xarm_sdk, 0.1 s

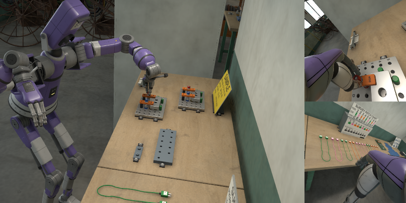R 375 -406 318, 0 0 -100, 92 -38 0, 96, tips 15 -12 123, 21 106 124, 4 106 125, -13 107 122. L 436 424 91, -1 0 -100, 68 -73 0, 12, tips 15 -32 125, 24 -58 126, 7 -60 126, -10 -41 66. Base. Camera 1193 -1091 954, -38 79 -48, 88 47 7
right.set_servo_cartesian([375.4, -406.2, 318.2, 180.0, -0.2, 67.5])
right.set_gripper_position(850)
right.move_thumb(15.0, -12.1, 123.1)
right.move_index(21.1, 105.7, 124.2)
right.move_middle(4.0, 106.3, 125.3)
right.move_ring(-12.5, 106.7, 121.6)
left.set_servo_cartesian([435.7, 423.9, 90.5, -179.9, 0.3, 42.9])
left.set_gripper_position(106)
left.move_thumb(15.2, -32.0, 124.9)
left.move_index(23.9, -58.3, 125.7)
left.move_middle(6.7, -59.5, 125.7)
left.move_ring(-9.9, -40.5, 65.9)
base.move(0.0, 0.0, 0.0)

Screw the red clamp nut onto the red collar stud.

right.set_servo_cartesian([374.9, -406.3, 318.4, 180.0, -0.3, 67.5])
right.move_thumb(14.9, -12.0, 123.1)
left.set_servo_cartesian([435.2, 424.0, 90.5, -180.3, 0.0, 17.3])
left.set_gripper_position(0)
left.move_thumb(15.9, -45.0, 120.9)
left.move_index(23.0, -53.7, 123.7)
left.move_middle(6.0, -53.4, 123.7)
left.move_ring(-9.9, -40.5, 63.4)
base.move(0.1, 0.1, 0.0)
